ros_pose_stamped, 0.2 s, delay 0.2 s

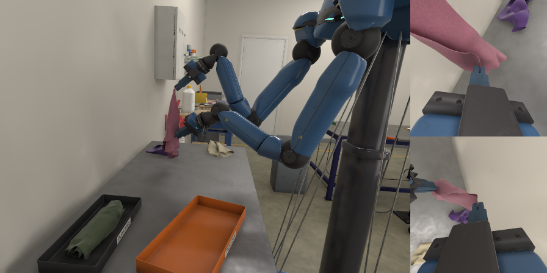R 617 -151 396, 74 1 -67, 67 0 74, 2. L 597 -101 199, 76 -36 -54, -65 -34 -68, 2. Base. Camera 417 973 469, 6 -97 -24, -100 -8 5
right_pose: {position: {x: 0.6172, y: -0.1508, z: 0.3963}, orientation: {x: 0.647, y: 0.646, z: 0.289, w: 0.284}}
right_gripper: {position: 0.0018}
left_pose: {position: {x: 0.5972, y: -0.1006, z: 0.1994}, orientation: {x: -0.676, y: 0.560, z: -0.464, w: 0.119}}
left_gripper: {position: 0.0019}
base: {forward: 0.0000, left: 0.0000, turn_left: 0.000}

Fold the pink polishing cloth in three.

right_pose: {position: {x: 0.6184, y: -0.1505, z: 0.3840}, orientation: {x: 0.647, y: 0.648, z: 0.283, w: 0.284}}
right_gripper: {position: 0.0000}
left_pose: {position: {x: 0.6047, y: -0.0463, z: 0.2217}, orientation: {x: -0.629, y: 0.637, z: -0.432, w: 0.108}}
left_gripper: {position: 0.0047}
base: {forward: 0.0000, left: 0.0001, turn_left: 0.000}
